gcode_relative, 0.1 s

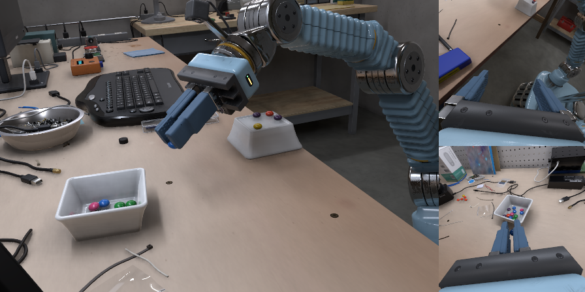R 703 -38 982, 78 37 -50, 43 -90 0, 12. L 392 295 944, 27 -76 -59, -91 -40 9, 94. Camera 789 437 1165, -27 -88 -39, -95 32 -6

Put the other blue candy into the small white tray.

T1 G91 G1 X17.7 Y6.3 Z-2.4 A0.7 B-1.6 C-1.5 S9.5
T2 G91 G1 X0.3 Y0.2 Z-0.2
